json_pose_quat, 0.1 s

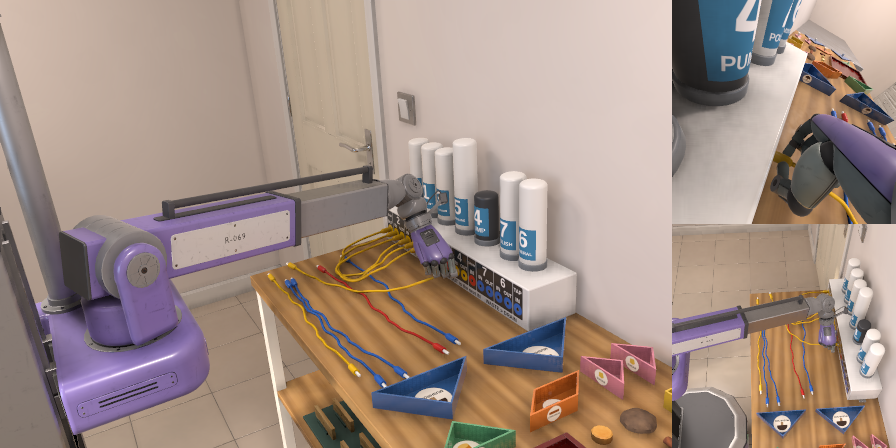R 771 133 30, 22 8 -97, -14 -98 -11, 0, tips 18 37 104, 19 58 103, 7 33 70, -8 29 64, -17 31 56. Base. Camera -8 -1036 767, 37 85 -38, 89 -44 -11
{"arm": {"position": [0.771, 0.133, 0.030], "rotation": [0.050, -0.990, 0.076, -0.105], "gripper": 0.000, "thumb": [0.018, 0.037, 0.104], "index": [0.019, 0.058, 0.103], "middle": [0.007, 0.033, 0.070], "ring": [-0.008, 0.029, 0.064], "little": [-0.017, 0.031, 0.056]}, "base": [0.000, 0.000, 0.000]}

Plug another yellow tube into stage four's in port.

{"arm": {"position": [0.773, 0.133, 0.030], "rotation": [0.049, -0.990, 0.079, -0.105], "thumb": [0.019, 0.036, 0.104], "middle": [0.007, 0.032, 0.069], "ring": [-0.008, 0.028, 0.064]}}
